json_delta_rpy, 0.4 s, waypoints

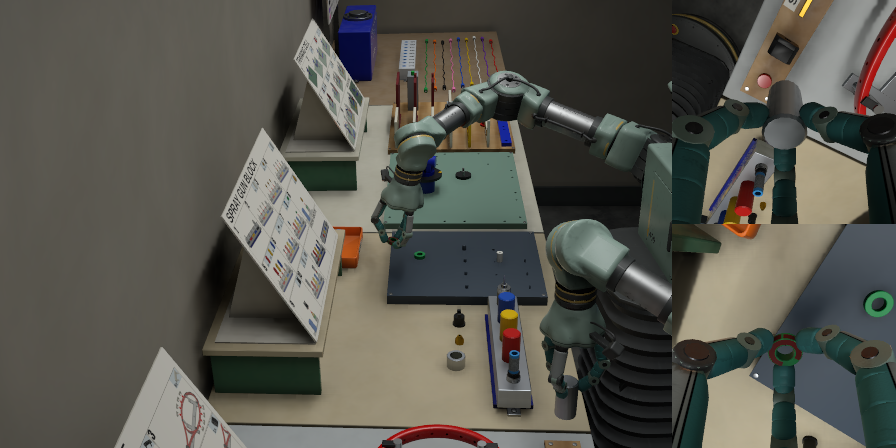R 615 -235 84, 21 -4 -98, -97 8 -22, 20, tips 0 -18 147, 16 9 146, -16 9 146. L 380 422 172, 0 0 -100, 57 82 0, 26, tips 0 21 146, 18 -11 146, -18 -10 146. Base. Camera 693 1539 1037, 2 -89 -46, -100 0 -5

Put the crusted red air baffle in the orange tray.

{"right": {"position": {"x": 108.9, "y": -101.9, "z": -39.6}, "rotation": {"roll": -1.4, "pitch": -6.7, "yaw": 0.1}, "grip": 0.04, "thumb": {"thumb_x": 0.0, "thumb_y": 6.4, "thumb_z": -2.4}, "index": {"index_x": -7.3, "index_y": -4.7, "index_z": -3.3}, "middle": {"middle_x": 7.4, "middle_y": -4.5, "middle_z": -3.2}}, "left": {"position": {"x": -0.1, "y": 0.1, "z": 0.2}, "grip": 0.08, "thumb": {"thumb_x": 1.0, "thumb_y": -14.4, "thumb_z": -6.8}, "index": {"index_x": -21.3, "index_y": 11.2, "index_z": -12.1}, "middle": {"middle_x": 19.9, "middle_y": 10.3, "middle_z": -11.0}}, "base": {"forward": -0.2, "left": 0.1, "turn_left": 0.0}}
